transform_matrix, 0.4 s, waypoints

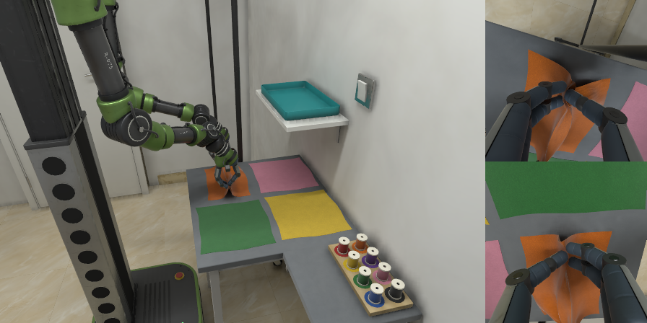R 411 29 61, 0 0 -100, -100 0 0, 0, tips 0 -6 142, 12 8 144, -12 9 145. L 414 228 61, 0 0 -100, 98 18 0, 0, tips 0 6 142, 12 -8 144, -12 -8 144. Base. Camera 263 -1042 777, 17 85 -50, 98 -21 -3
right matrix: -0.004 -1.000 0.000 0.411 -1.000 0.004 0.000 0.029 0.000 0.000 -1.000 0.061; gripper: 0.000; thumb: 0.000 -0.006 0.142; index: 0.012 0.008 0.144; middle: -0.012 0.009 0.145
left matrix: -0.182 0.983 0.002 0.414 0.983 0.182 -0.001 0.228 -0.001 0.002 -1.000 0.061; gripper: 0.000; thumb: 0.000 0.006 0.142; index: 0.012 -0.008 0.144; middle: -0.012 -0.008 0.144
base: 0.000 0.000 0.000

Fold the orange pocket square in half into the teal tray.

right matrix: -0.004 -1.000 0.000 0.411 -1.000 0.004 0.000 0.027 0.000 0.000 -1.000 0.080; thumb: 0.000 0.007 0.135; index: 0.012 -0.002 0.140; middle: -0.012 -0.002 0.140
left matrix: -0.195 0.981 0.001 0.414 0.981 0.195 -0.001 0.228 -0.001 0.001 -1.000 0.080; thumb: 0.000 -0.006 0.136; index: 0.012 0.003 0.139; middle: -0.012 0.002 0.140
